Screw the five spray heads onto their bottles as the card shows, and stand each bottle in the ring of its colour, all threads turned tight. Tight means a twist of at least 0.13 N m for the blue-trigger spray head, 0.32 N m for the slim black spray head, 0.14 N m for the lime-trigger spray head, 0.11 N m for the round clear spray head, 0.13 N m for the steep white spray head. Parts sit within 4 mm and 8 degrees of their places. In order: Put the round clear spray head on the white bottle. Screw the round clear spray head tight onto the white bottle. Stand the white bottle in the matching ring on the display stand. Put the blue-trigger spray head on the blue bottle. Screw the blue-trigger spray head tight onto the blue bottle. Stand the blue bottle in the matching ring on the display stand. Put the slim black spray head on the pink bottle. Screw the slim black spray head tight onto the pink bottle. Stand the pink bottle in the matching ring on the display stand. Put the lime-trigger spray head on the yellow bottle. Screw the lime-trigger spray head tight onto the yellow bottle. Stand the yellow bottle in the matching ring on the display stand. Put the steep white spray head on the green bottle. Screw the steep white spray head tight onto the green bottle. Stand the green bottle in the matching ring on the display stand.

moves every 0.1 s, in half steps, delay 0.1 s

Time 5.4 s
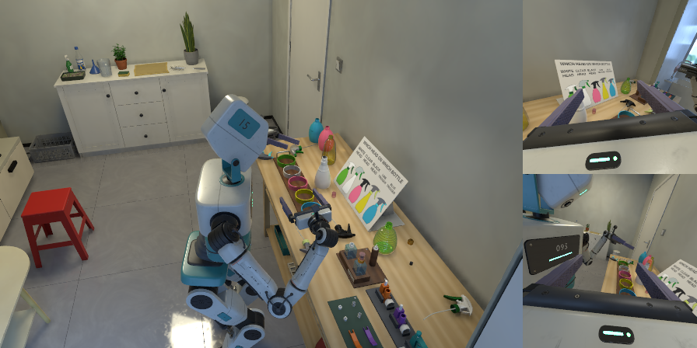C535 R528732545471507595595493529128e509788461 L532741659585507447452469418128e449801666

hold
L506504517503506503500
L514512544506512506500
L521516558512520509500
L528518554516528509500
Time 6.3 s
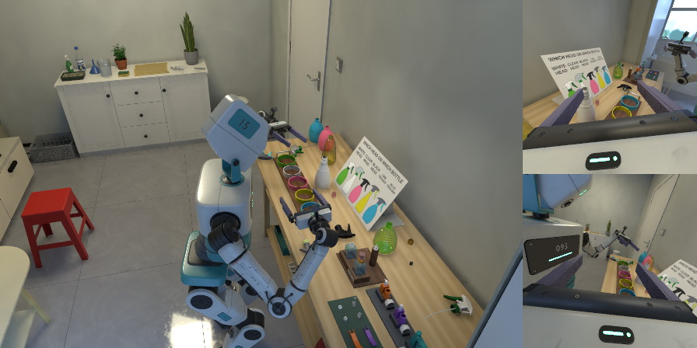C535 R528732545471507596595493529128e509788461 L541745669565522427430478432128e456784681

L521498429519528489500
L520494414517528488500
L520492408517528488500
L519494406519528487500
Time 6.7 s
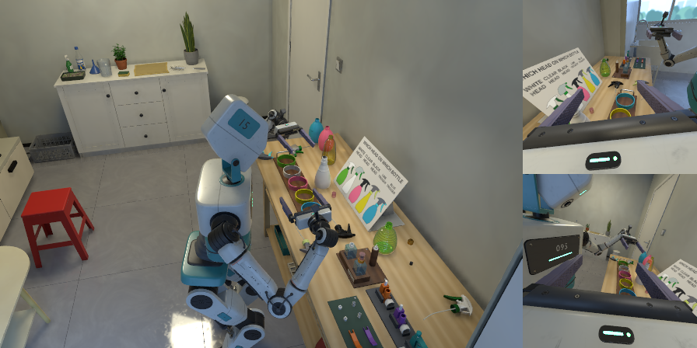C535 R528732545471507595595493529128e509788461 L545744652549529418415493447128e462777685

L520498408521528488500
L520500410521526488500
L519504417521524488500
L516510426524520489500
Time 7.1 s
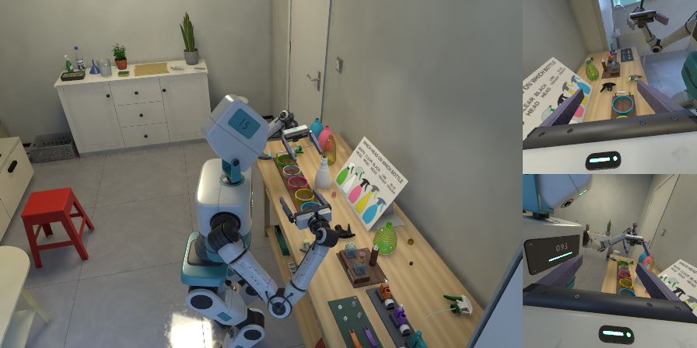C535 R528732545471507595595493529128e509788461 L550744632534539415406508466128e467767689

L515514435524516489500
L514520440526514490500e547478496
L517524441528512490500
L517526443531512491500
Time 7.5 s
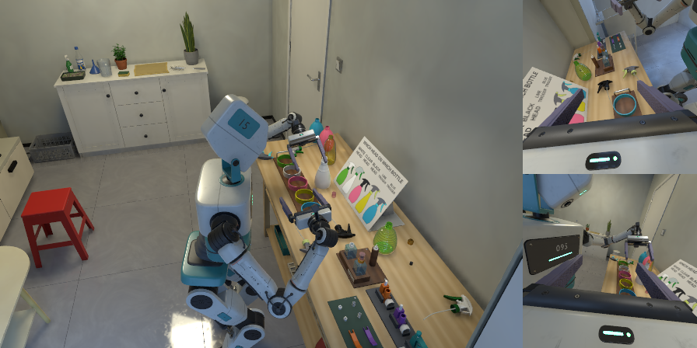C535 R528732545471507595595493529128e509788461 L553748618527554420404520482128e475756691

L516530445533510490500
L514536450535506490500
L514540457535504490500
L514540461535504491500
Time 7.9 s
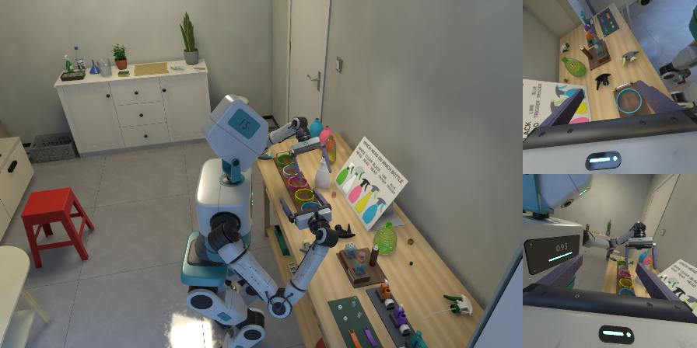C535 R528732545471507595595493529128e509788461 L556756607526571434405530494128e491757685

L513540465535502491500
L511536471531502491500
L508528476525502493500
L505514485516500496500
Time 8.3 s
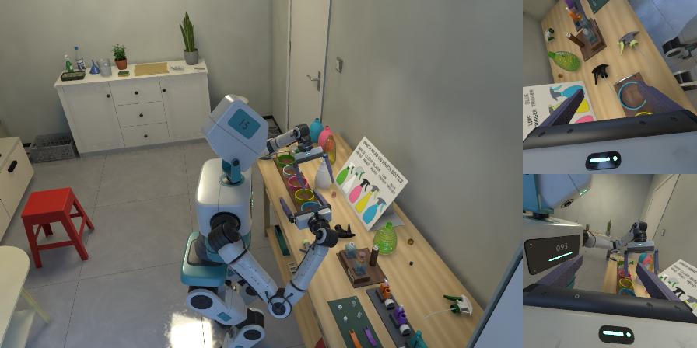C535 R528732545471507595595493529128e509788461 L559764600530583453407536505128e503756679

hold
hold
hold
hold
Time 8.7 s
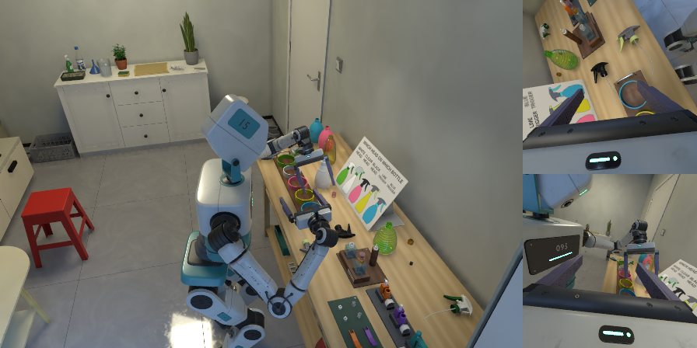C535 R528732545471507595595493529128e509788461 L559765599531585457407536506128e506755676

R500492500e500492500 L500494500e496494501
R500478500e500478500 L500480500e498480501
R500462500e500464500 L500464500e498466501
R500452500e502454499 L500452500e502456499
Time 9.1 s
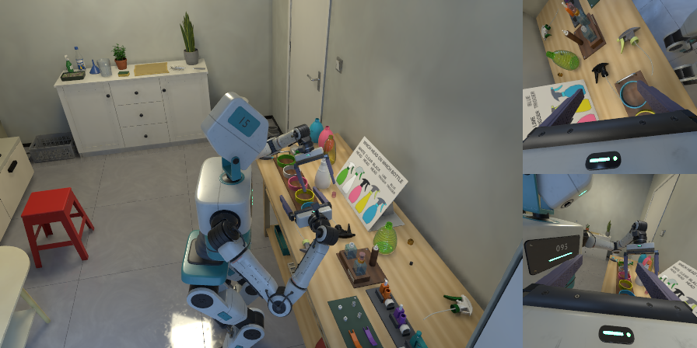C535 R528728545471507595595493529128e509786461 L559762599530585457407536506128e506753676

R500448500e504450501 L500446500e504452499
R500452500e504454499 L500450500e502454499
R500458500e502458499 L500456500e500458500
R500460500e500460500 L500460500e498460501
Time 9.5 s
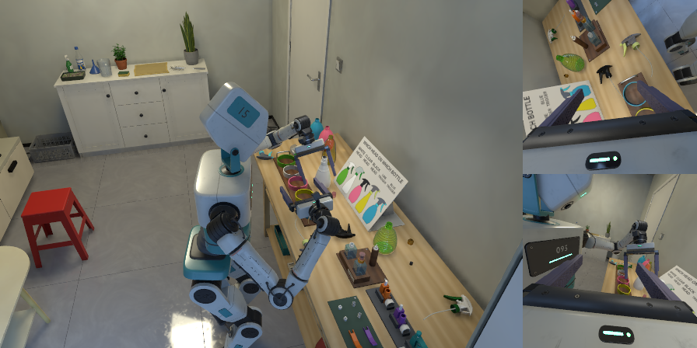C535 R528717545471507595595493529128e510776461 L559751599530585457407536506128e507743676

R500460500e500460500 L500460500e498460501
R500462500e498462501 L500462500e498462501
R500462500e498460501 L500462500e498462501
R500466500e496464499 L500466500e494462502
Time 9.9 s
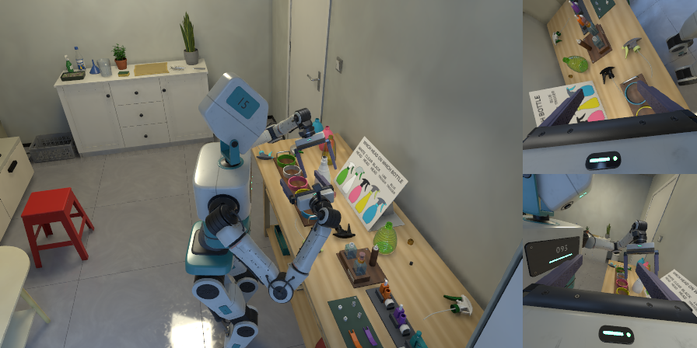C535 R528709545471507595595493529128e510767461 L559742599530585457407536506128e507734676

R500478500e494474500 L500478500e493472505
hold
hold
hold
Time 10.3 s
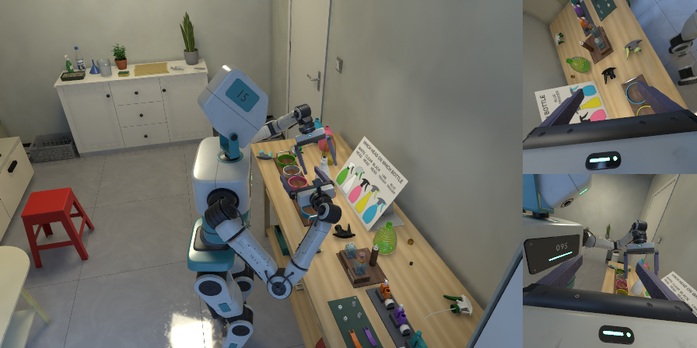C535 R528705545471507595595493529128e509761461 L559739599531585457407536506128e506728676

hold
hold
B500500499
B500500494
B500500487
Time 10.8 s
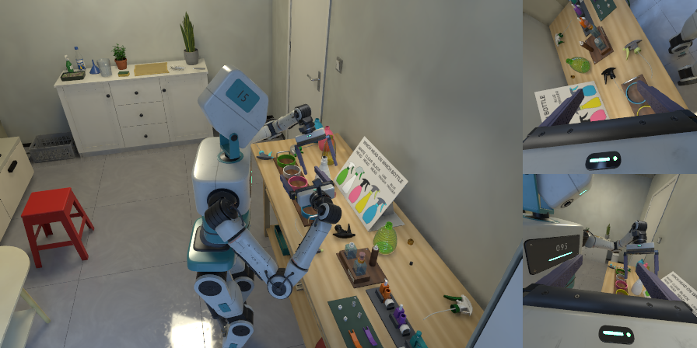C535 R528705545471507596595493529128e509761461 L559738598530585457407536506128e506728676

B500500480
B500500472
L501500497 B500500464
R499500498 B500500458
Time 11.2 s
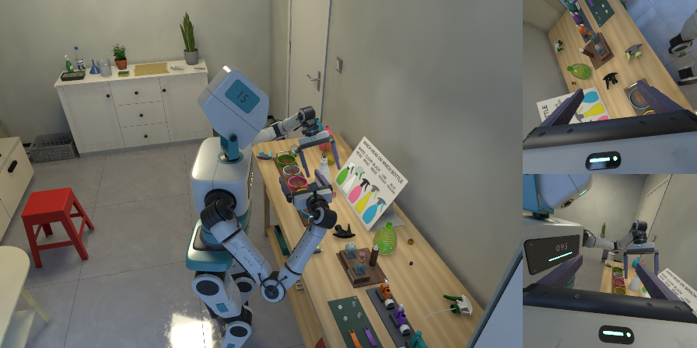C535 R527705539478507597597493522128e503761458 L562738590527585455408536513128e513728672

B500500452
B500500445
B500500439
L499498498500502500500 B500500435
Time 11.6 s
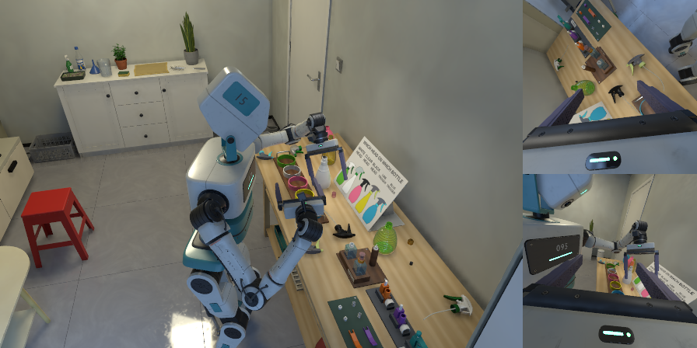C535 R524705527494507600600493507128e488761450 L566738572520585451411536527128e529728661

B500500431
L500500500 B500500426
B500500423
B500500421
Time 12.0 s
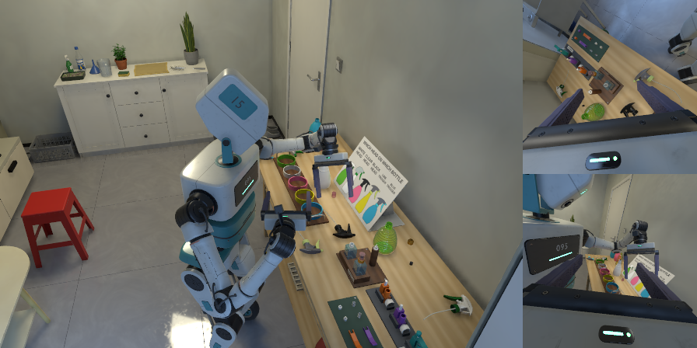C535 R515705511515507599599493485128e465761444 L566738545508585448419536547128e550728641

B500500419
B500500417
R497500499 B500500417
B500500418
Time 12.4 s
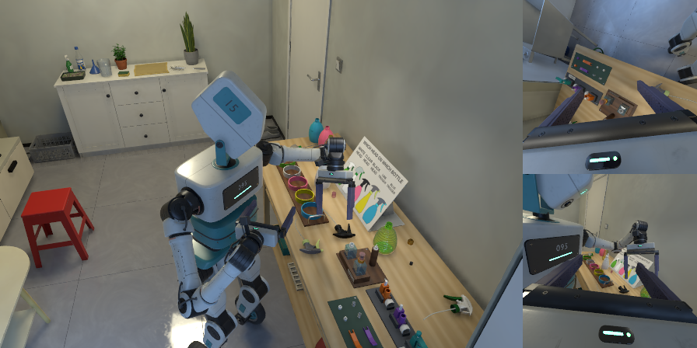C535 R502705495539507592592493461128e437761442 L560738516495585448433536565128e567728613

B500500419
B500500420
B500500423
B500500426
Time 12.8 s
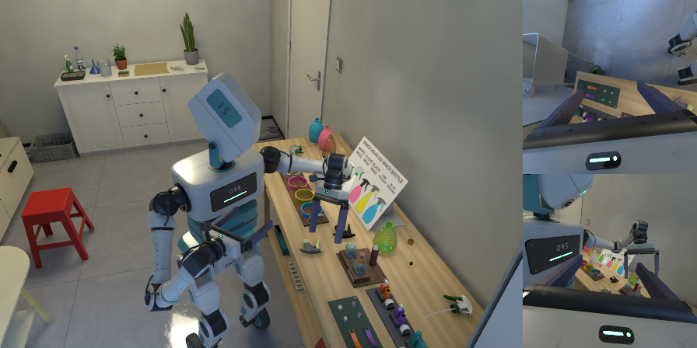C535 R485705483561507579580493440128e408762448 L546738489482585450451536579128e577728581

B500500430
B500500434
B500500439
R503498501 B500500444
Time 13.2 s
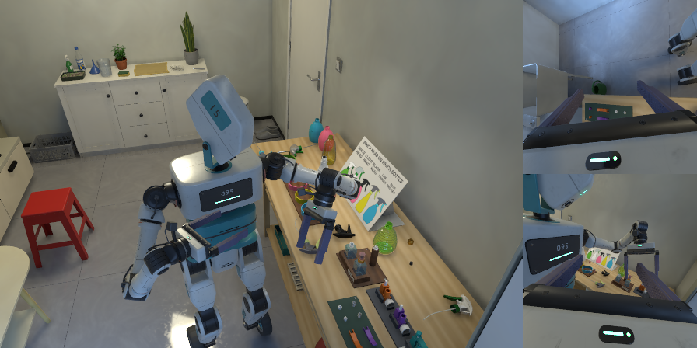C535 R468705476576507565565493424128e386762459 L530738469472585455469536588128e580728552

B500500450
B500500457
B500500464
B500500470
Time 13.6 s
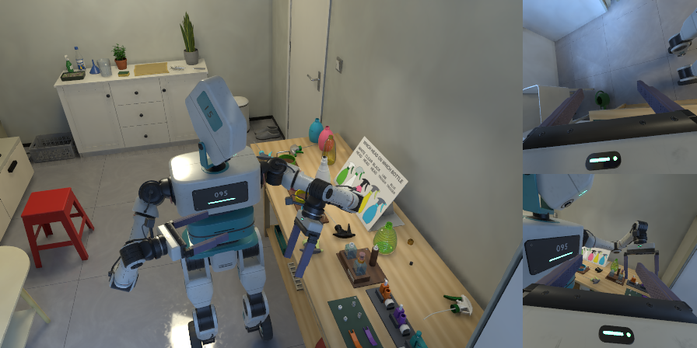C535 R457705474584507553554493416128e372761469 L516738458466585460482536591128e577728531

L503500501 B500500478
B500500486
R503500501 L503500501 B500500493
B498500498
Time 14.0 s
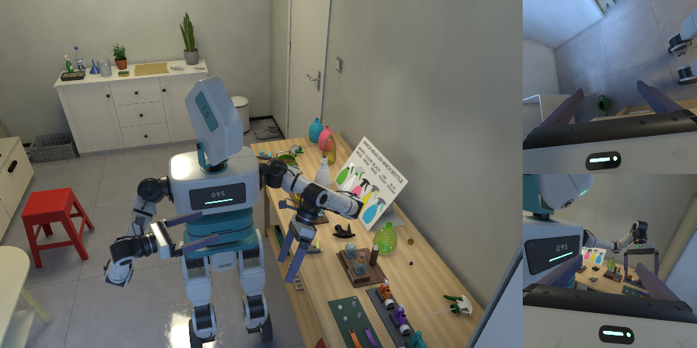C535 R452705473587507548548493413128e366761474 L511738454464585462488536592128e575728522

B493500500
B487500501
R499500503 L499498503498498501500 B481500500
B475500500
